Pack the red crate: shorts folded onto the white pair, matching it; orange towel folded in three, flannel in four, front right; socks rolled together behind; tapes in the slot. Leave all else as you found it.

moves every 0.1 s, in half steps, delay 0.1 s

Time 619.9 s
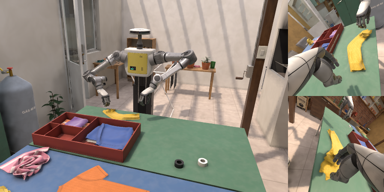C520 R413683693501600498573498431034t514525634i525576635m506576636r489576632e352640787 L504661650500600500589500546031t515473634i525426635m506425635r489425631e598567689

R498528498498494498500
R498526500498494498500i500499500
R500522500498494498500
R500514500498496498500
R498510500500498498500
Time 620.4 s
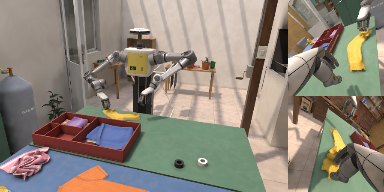C520 R413690692503600497576495436033t515526634i525575635m506575636r489576632e353641788 L504661650500600500589500546031t515473634i525426635m506425635r489425631e598567689

hold
hold
hold
hold
R500502502
R500504502
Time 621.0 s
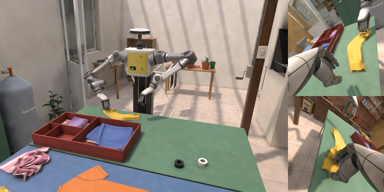C520 R412691692504600497577495436033t515526634i525575635m506575636r489576632e354642788 L504661650500600500589500546031t515473634i525426635m506425635r489425631e598567689

R500504502
R500504502
R502504502
R502504502
R500504502
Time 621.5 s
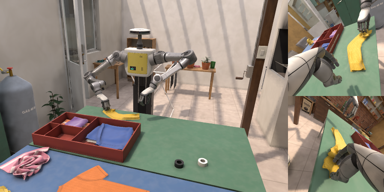C520 R413693692504600497577495436033t515526634i525575635m506575636r489576632e354642788 L504661650500600500589500546031t515473634i525426635m506425635r489425631e598567689

R500504502
R500504502
R500504502
R500504502
R500506502
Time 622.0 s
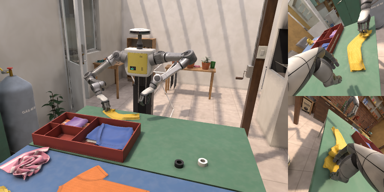C520 R413694692504600497577495436032t515526634i525575635m506575636r489576632e354643788 L504661650500600500589500546031t515473634i525426635m506425635r489425631e598567689

R500508502
R500498502
hold
hold
hold
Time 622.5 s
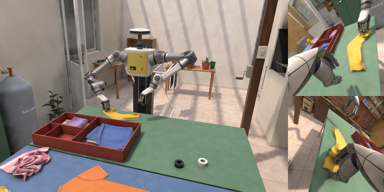C520 R413694692504600497577495436032t515526634i525575635m506575636r489576632e354643788 L504661649500600500589500546031t515473634i525426635m506425635r489425631e598567689

hold
hold
R500500502
R500502502
hold
R500502502
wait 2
R500502502498500500500
hold
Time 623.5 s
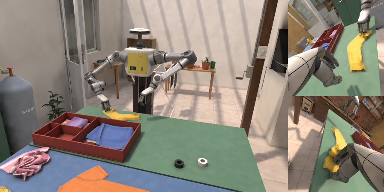C520 R413694692504600496577495436032t515526634i525575635m506575636r489576632e354643788 L504661650500600500589500546031t515473634i525426635m506425635r489425631e598567689

hold
Rt500502500i500498500m500498500r500498500
Rt501505500i500495500m500494500r500494500
R500504502i500495500
Rt501505500i500495500m500494500r500494500
R500502502t501504500i500495500m500494500r500494500
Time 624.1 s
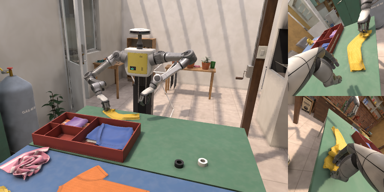C520 R413694692504600496577495436022t515531634i525569635m506569636r489569632e354643788 L504660650500600500589500546031t515473634i525426635m506425635r489425631e598567689

Rt501504500i500495500m500494500r500494500
Rt501504500i500495500m500494500r500494500
Rt501504500i500494500m500494500r500494500
Rt501504500i500494500m500494499r500494500
R500504502t501504500i500494500m500494499r500494500
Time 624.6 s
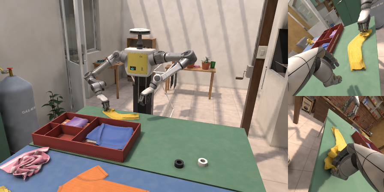C520 R413694692504600496577495436007t516537634i525561636m506559636r489560632e354643788 L504661650500600500589500546031t515473634i525426635m506425635r489425631e598567689

Rt501504500i500494499m500494499r500494499
R501502504t501504500i500494499m500495500r500494499
Rt501505500i500494499m500495500
Rt501506500
Rt501509497i498495498m500496498
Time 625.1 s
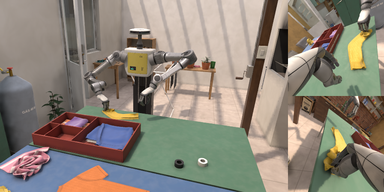C520 R413694692504600496577494436000t516539635i526556636m507555637r489552631e354643788 L504661650500600500589500546031t515473634i525426635m506425635r489425631e598567689

Rt503523492i496487495m499492496
Rt504535484i494481491m499488493
Rt505537482i494479490m499487493
Rt505537482
Rt505536482i494481491
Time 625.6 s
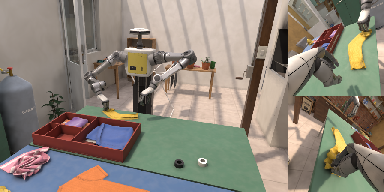C520 R413694692504600496577494436000t517541635i525555636m509555636r489552631e354643788 L504661650500600500589500546031t515473634i525426635m506425635r489425631e598567689

Rt505536483
Rt505536483
Rt505536482i495479490
Rt505536482
Rt505536482
Rt505536483i494480491
R500498502t505536483
R500496502502500502500t505537482m496486493
R500492500505500503500t505537483
